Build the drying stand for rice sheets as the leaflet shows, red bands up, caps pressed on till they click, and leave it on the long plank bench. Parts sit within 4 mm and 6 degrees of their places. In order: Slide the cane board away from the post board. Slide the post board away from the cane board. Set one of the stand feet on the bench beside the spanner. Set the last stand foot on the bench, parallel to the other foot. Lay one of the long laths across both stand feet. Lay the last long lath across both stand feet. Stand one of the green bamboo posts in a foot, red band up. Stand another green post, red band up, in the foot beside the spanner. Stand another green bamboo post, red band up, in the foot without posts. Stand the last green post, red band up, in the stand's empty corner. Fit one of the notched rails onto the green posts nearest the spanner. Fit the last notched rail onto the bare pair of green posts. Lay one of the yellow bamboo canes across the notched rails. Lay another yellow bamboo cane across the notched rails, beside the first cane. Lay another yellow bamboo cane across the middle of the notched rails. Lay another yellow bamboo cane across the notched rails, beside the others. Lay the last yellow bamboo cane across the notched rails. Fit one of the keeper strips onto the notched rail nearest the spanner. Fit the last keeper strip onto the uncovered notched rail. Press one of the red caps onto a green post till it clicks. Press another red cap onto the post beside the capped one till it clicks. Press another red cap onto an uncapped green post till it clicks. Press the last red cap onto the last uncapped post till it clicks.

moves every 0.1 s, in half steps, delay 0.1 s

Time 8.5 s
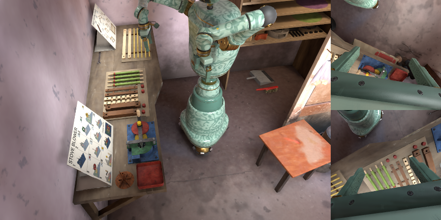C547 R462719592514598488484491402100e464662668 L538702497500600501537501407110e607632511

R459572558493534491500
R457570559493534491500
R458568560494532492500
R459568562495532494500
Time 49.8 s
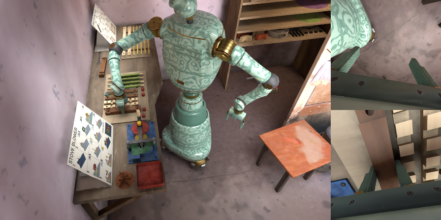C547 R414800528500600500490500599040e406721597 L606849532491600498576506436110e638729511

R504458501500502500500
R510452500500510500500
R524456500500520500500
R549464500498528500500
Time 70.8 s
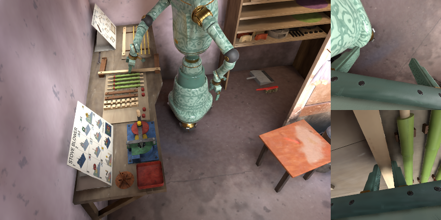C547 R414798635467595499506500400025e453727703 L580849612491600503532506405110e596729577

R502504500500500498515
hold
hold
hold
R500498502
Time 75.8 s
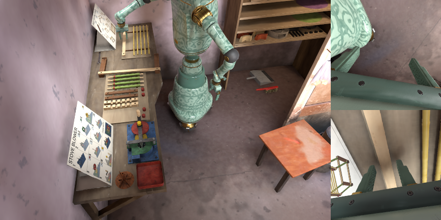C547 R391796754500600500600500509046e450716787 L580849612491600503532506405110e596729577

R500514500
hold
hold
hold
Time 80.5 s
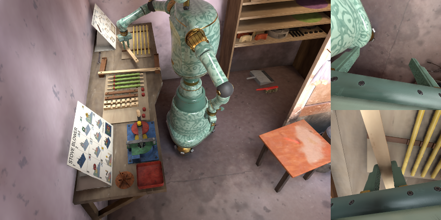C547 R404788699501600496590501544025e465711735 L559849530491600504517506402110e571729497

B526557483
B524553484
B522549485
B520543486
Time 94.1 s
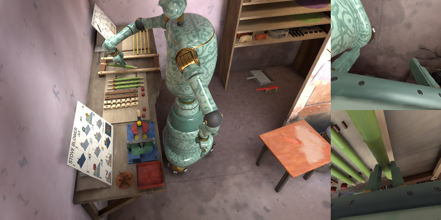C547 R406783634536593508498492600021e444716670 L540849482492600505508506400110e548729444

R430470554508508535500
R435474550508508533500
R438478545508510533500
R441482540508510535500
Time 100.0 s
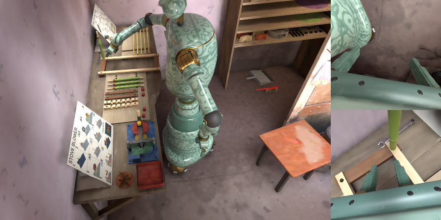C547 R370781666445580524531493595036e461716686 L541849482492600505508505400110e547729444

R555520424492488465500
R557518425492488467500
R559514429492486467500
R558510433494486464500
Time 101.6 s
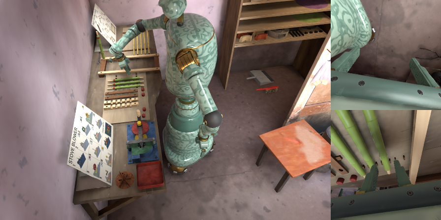C547 R420785613532595504490499599036e445719668 L540849482492600505508506400110e547729444

R502500499499500498500
R500500500
R500502500500500500503
R500520500
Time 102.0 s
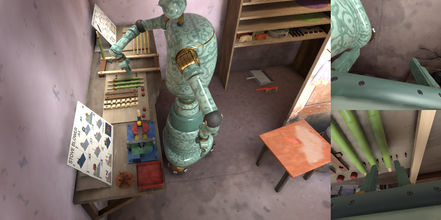C547 R421785612534594504489500599036e444719668 L540849482492600505508506400110e547729444

R501542502499500498500
R501548502
R500544500
R499540498
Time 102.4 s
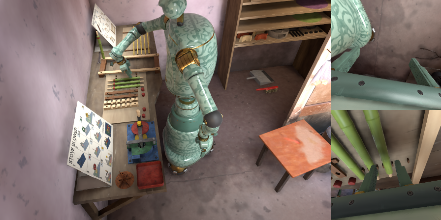C547 R421792613535594504489500599039e445723666 L540849482492600505508506400110e547729444

R500534500
R500520500
R500506500
hold
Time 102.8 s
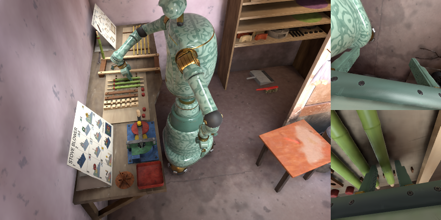C547 R421800612535594504489500599039e446727664 L540849482492600505508506400110e547729444

hold
R500500500500500500461
hold
hold
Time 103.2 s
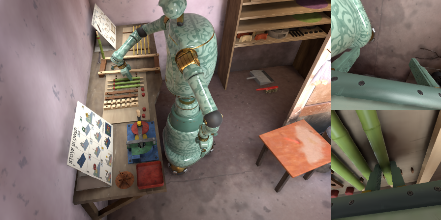C547 R420800613535594504489500599021e446727664 L540849482492600505508505400110e547729444

hold
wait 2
R502474499
R498452501499500502500
R486454502498500515500
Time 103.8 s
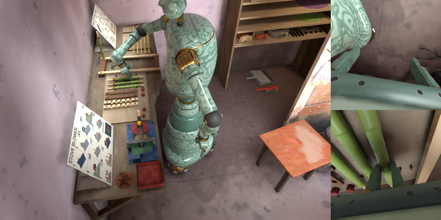C547 R420796612534594503489500599021e446726665 L540849482492600505508506400110e547729444

R471466502500502527500
R457470502499502534500e506480521
R447470505498502536500
R440470507498502538500
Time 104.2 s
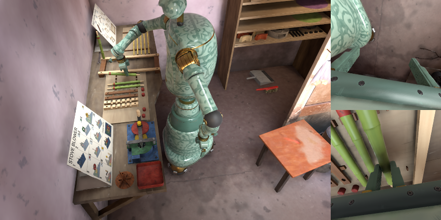C547 R413788613514599502490499600021e447721669 L540849482492600505508506400110e548729444

R439470505500502537500
R439472505500502537500
R437472506498502538500
R442474507497502538500
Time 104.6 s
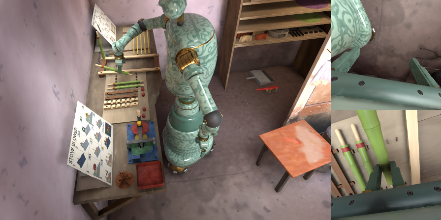C547 R399782614485599502493497600021e448720672 L540849482492600505508506400110e548729444

R444476508497502538500
R446478509498502538500
R446478509498502538500
R450480508496502537500
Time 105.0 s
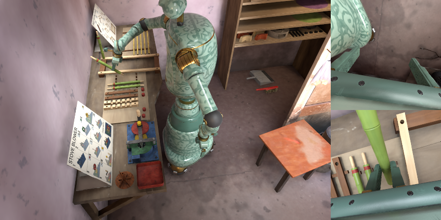C547 R386777616458591501495497600021e450720675 L540849482492600505508506400110e548729444

R453482511496500537500
R455482517497500538500
R457480523497500538500
R459480531497500538500
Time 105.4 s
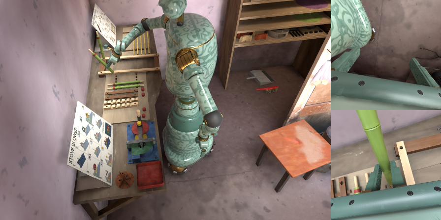C547 R376773619434575499496498600021e454721677 L540849482492600505508506400110e548729444

R461482536498498538500
R462484542498498538500
R468488547496498537500
R476498540497498534500
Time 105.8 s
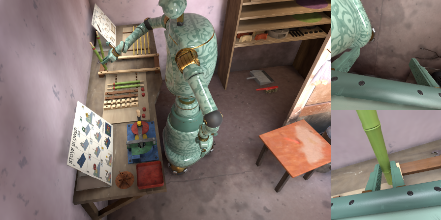C547 R367768627416554497496499600021e459722681 L540849482492600505508506400110e548729444

R484508530499498532500
R492518517498498521500
R500522506499500511500
R501514502
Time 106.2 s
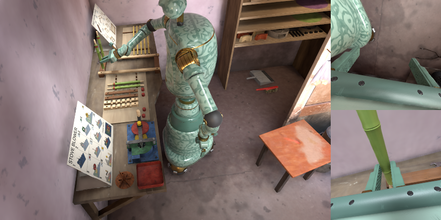C547 R363771633407536495494500600021e464726683 L540849482492600505508506400110e548729444

R500504500501500502500
hold
hold
E502500
E518497
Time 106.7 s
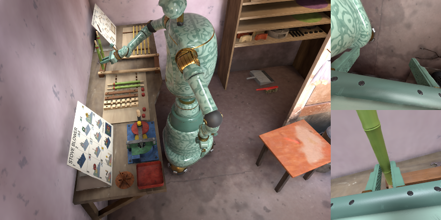C547 R363772633406535495494500600021e465728682 L540849482492600505508505400110e548729444

E546492
E580486
E608482
E624480
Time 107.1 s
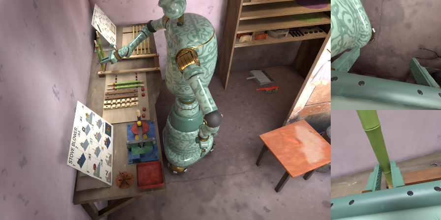C547 R363772633407535495494500600021e465728682 L540849482492600505508505400110e548729444

E623480
E606482
E576487
hold
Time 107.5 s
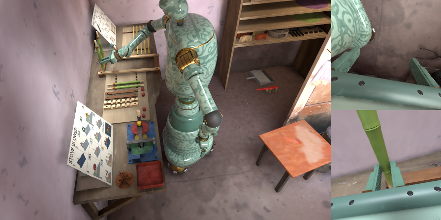C547 R363772633407535495494500600021e465728682 L540849482492600505508506400110e548729444

hold
hold
hold
hold
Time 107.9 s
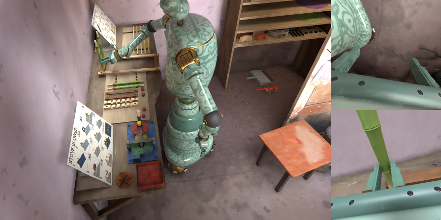C547 R363772633407535495494500600021e465728682 L540849482492600505508506400110e548729444

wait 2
R486498500
R472500499
R473504498499500502500
R482508498
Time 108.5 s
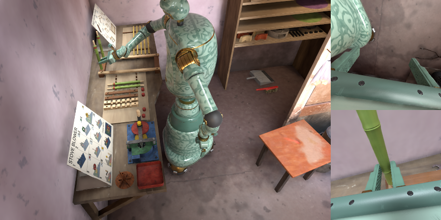C547 R359772632406535495494500600021e463729681 L540849482492600505508506400110e548729444

R491510499
R497514501
hold
hold
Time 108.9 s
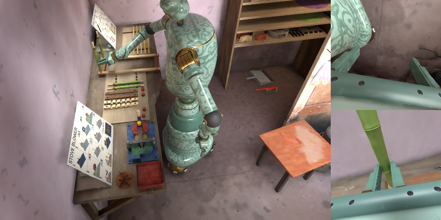C547 R358775632406534495494500600021e462730678 L540849482492600505508506400110e548729444

hold
R502506501
R502514501
R501518498
R501520498
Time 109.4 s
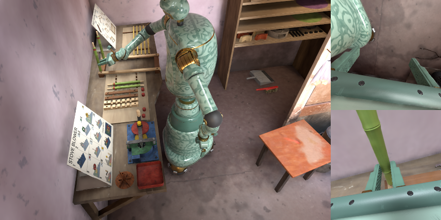C547 R358777632406534495494500600021e462731678 L540849482492600505508506400110e548729444

R502518501
R502514501
R500508500
hold
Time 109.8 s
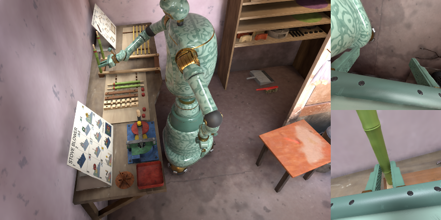C547 R358781632406534495494500600021e462734676 L540849482492600505508506400110e548729444

hold
R502502501501500498515
hold
R500500500
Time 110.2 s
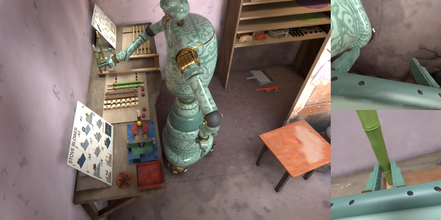C547 R358781632406535495495500600035e462733676 L540849482492600505508506400110e548729444

hold
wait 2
R522490502
R541484502
R539490501500500488500
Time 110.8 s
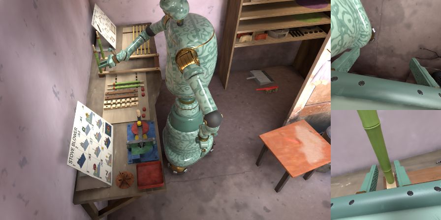C547 R360780632406535495495500600036e463733677 L540849482492600505508506400110e548729444

R528500496501500475500
R522506490502500466500
R523510486503498464500
R527512479502498463500
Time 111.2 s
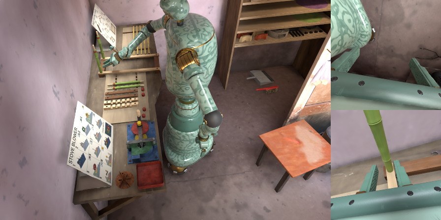C547 R367780632413549495495500600036e463727682 L540849482492600505508505400110e548729444

R532514475502500463500
R534514472502500463500
R539514468502500463500
R541514464503502462500
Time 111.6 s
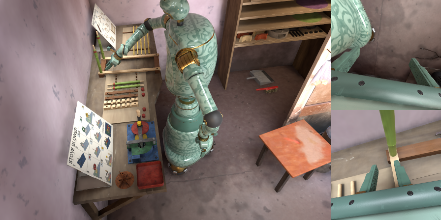C547 R374783626429571496494500600036e459723681 L540849482492600505508505400110e548729444

R544512464504500463500
R544510466503500464500
R543506468502500463500
R543504473503500462500
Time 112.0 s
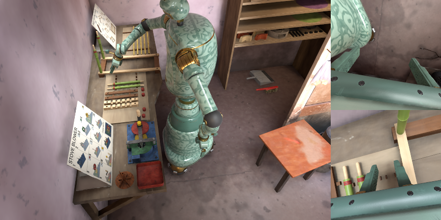C547 R383785619451587498494499600036e453722676 L540849482492600505508506400110e548729444

R543502477504500463500
R542500479503500464500
R540498480503500464500
R541498483504500463500
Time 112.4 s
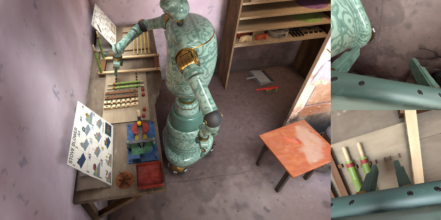C547 R393786613477597500493499600036e448721671 L540849482492600505508506400110e548729444

R539498482503500462500
R538496484502500463500
R540496485503498464500
R540496485503498464500
